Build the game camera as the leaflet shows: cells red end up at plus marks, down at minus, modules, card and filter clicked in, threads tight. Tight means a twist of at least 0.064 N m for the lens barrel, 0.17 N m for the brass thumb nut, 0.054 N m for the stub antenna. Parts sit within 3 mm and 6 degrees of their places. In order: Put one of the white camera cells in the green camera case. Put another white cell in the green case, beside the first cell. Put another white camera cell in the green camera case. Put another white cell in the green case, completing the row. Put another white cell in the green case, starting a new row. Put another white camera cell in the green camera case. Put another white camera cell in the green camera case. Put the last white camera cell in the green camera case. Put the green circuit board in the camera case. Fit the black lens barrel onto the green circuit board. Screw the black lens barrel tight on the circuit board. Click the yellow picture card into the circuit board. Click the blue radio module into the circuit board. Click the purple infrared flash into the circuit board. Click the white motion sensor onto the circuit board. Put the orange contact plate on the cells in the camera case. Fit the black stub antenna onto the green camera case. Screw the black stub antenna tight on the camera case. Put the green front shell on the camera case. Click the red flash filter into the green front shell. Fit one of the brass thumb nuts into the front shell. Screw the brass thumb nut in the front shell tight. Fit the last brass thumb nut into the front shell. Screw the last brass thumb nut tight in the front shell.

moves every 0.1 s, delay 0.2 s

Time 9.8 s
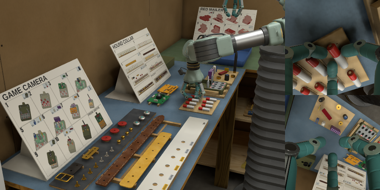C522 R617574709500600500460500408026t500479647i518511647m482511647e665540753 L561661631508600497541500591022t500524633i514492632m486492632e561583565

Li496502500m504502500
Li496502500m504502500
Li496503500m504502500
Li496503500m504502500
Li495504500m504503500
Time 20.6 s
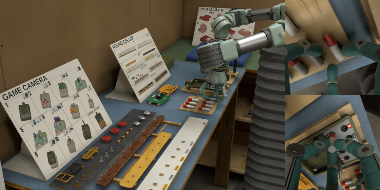C522 R594640666501600502511501401008t500487646i510505646m490505646e626583727 L581659622492600503541500591034t500525633i522488633m479487632e563586555

R501504500
R502505500 L501499500
R502505500
R502505500
R501505500
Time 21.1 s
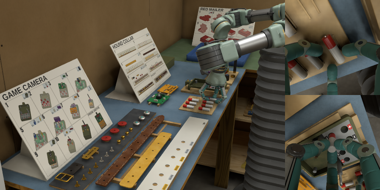C522 R594642666501600502511502401008t500487646i510505646m490505646e625584727 L581660622492600503541500591034t500525633i522488633m479487632e563587555

R501505500
R501505500
R501505500
R501504500
hold
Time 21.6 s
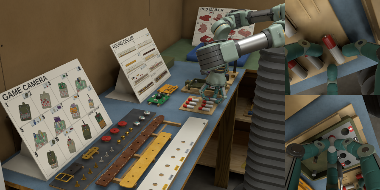C522 R594645666501600502511502401008t500487646i510505646m490505646e626585727 L581660622492600503541500591034t500525633i522488633m479487632e563587555

hold
hold
R502499500t500508496i491493494m509493494 L501500500
Rt500502499i498498499m502498499 L501501500t500495500i496502500m503502500
Rt500499500i501500500m499501500 Lt500494500i495503500m504503500
R501499500t500498500i502501500m498501500
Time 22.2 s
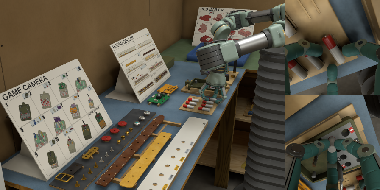C522 R594646666501600502511502401009t500487646i510505646m490505646e626586727 L581660622492600503541500591034t500525633i522488633m479487632e563587555

Rt500497500i502501500m498501500 Lt500501500i495503500m504503500
Li495503500m504502500
Li495503500m504502500
Rt500501500i502501500m498501500 Li495503499m504502500
Rt500501500i502502500m498502500 Li495503499m504502500
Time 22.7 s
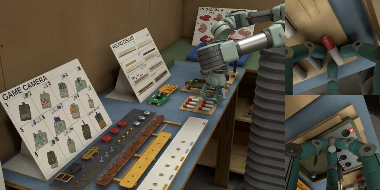C522 R594646666501600502511502401015t500483646i513507647m487507646e626586727 L581660622492600503541500591022t500522632i515492633m484491633e563587555

Rt500500501 Li495503499m504503500
Rt500499500 Li496502500m504503500
Li496502500m504503500
Lt500498500i499500500m501500499
Lt500495498i497502497m504503496
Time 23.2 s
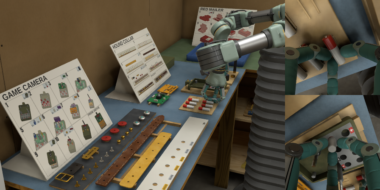C522 R594646666501600502511502401018t500483647i515509647m485508646e626586727 L581660622492600503541500591014t500522632i509495633m489494633e563587555

Lt500492496i494505494m507505493
Lt500491495i491506492m509506492
Li492506493m507505495
Lt500491496i492507493
Li493507494m508506495
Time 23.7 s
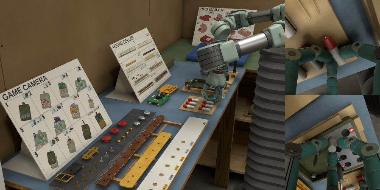C522 R594646666501600502511502401019t500482646i515509647m485509646e626586727 L581661622492600503541500591008t500520631i506495631m493495630e563587555

Lm508506494
Li493508493
R501497500 L501497500i492507493
R501485500499499500500 L501489500502502500500
R500471499497497501500t500497500i503502500m497502500 L501480500504505500500
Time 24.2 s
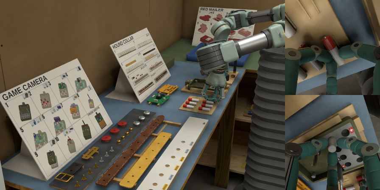C522 R594646666501600502511502401019t500482646i515509647m485509646e626586727 L581661622492600503541500591008t500519632i506495632m494495631e563587555

R496457494491492502500 L499475502509513499500
R492450488485486504500t500497500 L498476504514520499500
R485449480479481506500 L496478506519528500500
R480452473475478509500 L494479508524533502500
R475458466473476511500 L493480509528537506500
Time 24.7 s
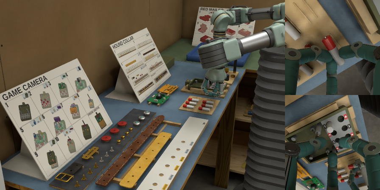C522 R592631663498599490522490403025t500479646i518510647m482510646e627581729 L580653623495599516556489582008t500519632i506495632m494495631e564583549

R472465462473476513500 L493481510531539509500
R474479464477480512500 L493481510533538513500
R478494470482486510500 L492482511534536516500
R486507480488491508500 L493483511532530517500
R493515490492494506500 L494484511528525517500
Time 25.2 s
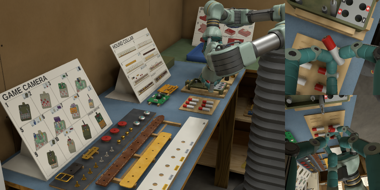C522 R580616647493588452556464425026t500479646i518511647m482510646e626584728 L577644629506582557592473530008t500519632i506495632m494495631e571582528

R498517496495496504500 L494485511525520517500e506499490
R500512499497498503500 L494485511522516516500
L494486510518512513500
L497490507512507508500
L499494504506503504500
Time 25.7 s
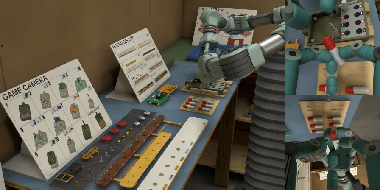C522 R576621642491582443564461434026t500479646i518511647m482510646e628593726 L574637634513556582599494489007t500519632i506495632m494495631e577583519

hold
R502499501 L502498501
hold
hold
hold
L503499501
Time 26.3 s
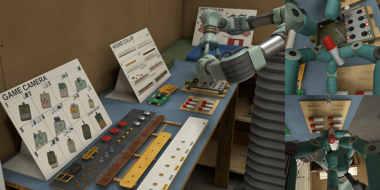C522 R576622642491582443564461434026t500479646i518511647m482510646e628593726 L573635635514550585599500484007t500519632i506495632m494495631e578585519

hold
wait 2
R501504496
R500510492
R500514489
R499514489
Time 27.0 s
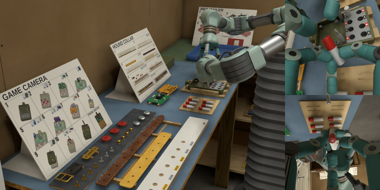C522 R576622642490582443564461434026t500479646i518511647m482510646e628593726 L573635635514550585599500484007t500519632i506495632m494495631e578585519

R500509493
Rt500504500i496498500m503498500
Rt500505500i496497500m504498500 Lt500493497i491507492
Ri496497500m504498500
Rt500505500i495497500m504497500
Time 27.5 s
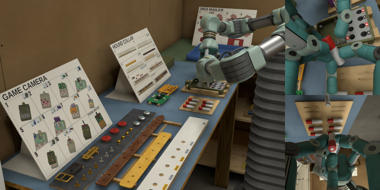C522 R576627638491582443564461434025t500480646i518510647m482510647e627597723 L573635635514550585599500484007t500519632i506495632m494495631e578585519

Rt500505500i495497500m504497500 Lt500492496i492506493
Ri495498500m504497500
Rt500499500i499500500m505498500
Rt500502499i497498498m502499499
Rt500507497i491495495m507496496
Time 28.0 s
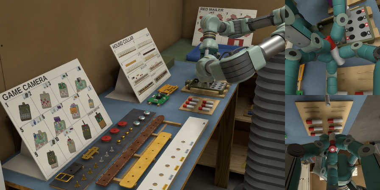C522 R576627638491582443564461434012t500486647i512507647m488507647e627597723 L573635635514550585599500484007t500519632i505495631m494495631e578585519

Rt500512494i486491491m512493492
Rt500511495i487492493m511494493
hold
Rt500509496i488492493
hold
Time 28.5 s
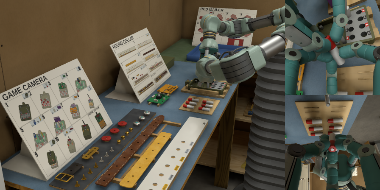C522 R576627638491582443564461434009t500487646i511506647m489506646e627597723 L573635635514550585599500484007t500519632i505495632m494495631e578585519

Lt500494497i494505495m506505495
Lt500498499i498502498m502502498
Lt500501500i501500500m499500500
R502499500499500500500 Lt500502500i502499500m498499500
Lt500503500i503498500m497498500
Lt500504500i504498500m496498500
Lt500508500i512494500m489494501
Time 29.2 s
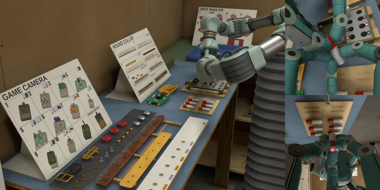C522 R576627638491582443564461434009t500487646i511506647m489506646e627597723 L573635635514550585599500484010t500521632i507494632m492494631e578585519

Lt500505500m490495501
Lt500501500i509496501
Lt500495500m496499501
hold
Li501500500
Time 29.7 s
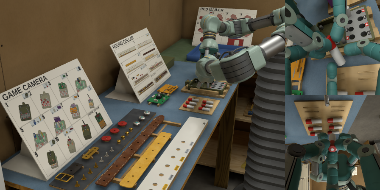C522 R576627638491581442564461434009t500487646i511506647m490506646e627597723 L573635635514550585599500484031t500528632i518489632m482489632e578585519

R501497502 L502498500
R503493507502500500500 L501493492
R506488513504499500500t500510495i489491493m510494494 L499489484499500500500
R514487523511497500500 L497490481495498497500
R522491530518494500500 L495496483490495492500t500502500i502499500m498499500
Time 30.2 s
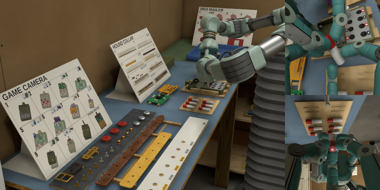C522 R576627639491581443564461434009t500487646i511506647m490506646e627596723 L573635635514550585599500484030t500523632i520488633m481489633e578584518

R527497534524492500500 L493503488484491488500
R528503533526491500500t500511494i487491492m511493493 L490509492480487485500
R524509528525492499500t500512494i486490491m513492492 L489513495474482482500
R520515523523492499500t500513493i484489489m514491491 L487516495469477479500
R516522517521493498500t500511495i487490492m512492493 L487518496465472479500
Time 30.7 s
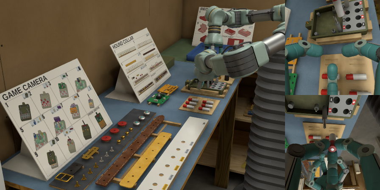C522 R584625651494594465570479432009t500487646i511506647m490506646e627582729 L570635627513562577599486495033t500525632i521487633m479488633e578578516

R512527512518494498500t500513494i485489491m513491492 L487518497463469480500e471482547
R508528507514495498500t500509496i489491494m509494495 L487519498463466484500e471482555
R505526504510496499500t500510495 L487519498463464487500
R503518502 L487521498463463491500
Ri489491493 L487521498465464495500
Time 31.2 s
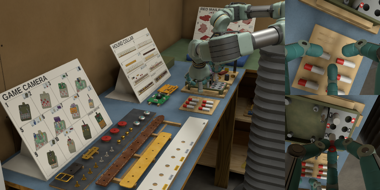C522 R591634659499600493576496435009t500487647i511506647m490505646e623575726 L565643625512587547585467540034t500525632i522487633m479488633e567571532

L487520498471469498500
L490517498478477500500
L494510498488487501500
L498504499494494501500
hold
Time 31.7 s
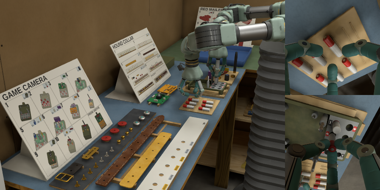C522 R591640660500600499578500437009t500487647i511506647m489506646e621577724 L557654622509600501545495589034t500525632i522487633m479488633e560568556

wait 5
L501498500
hold
hold
R502499500501500500500 L501500500
L501503500
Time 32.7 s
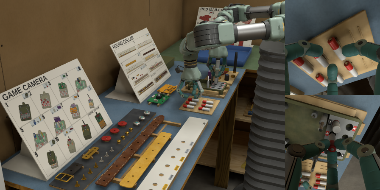C522 R591640660499600499578500437009t500487647i511506647m489506646e621577724 L556655622508600496540500592034t500525632i522487633m479488633e560569560

R501499499502500500500 L501505500
R501499499502500499500 L501506500500501500500
R501499499502500499500 L502506500
R501500500502500499500 L502506500
R501500500502500500500 L502506500
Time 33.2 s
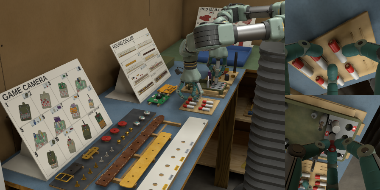C522 R591640660500600502578501437009t500487647i511506647m489506646e620576723 L556657622508600496540500592034t500525632i522487633m479488633e560570560

R501499500502500500500 L502505500
R502499500 L502503500
hold
R502501500 L501499500
R501503500
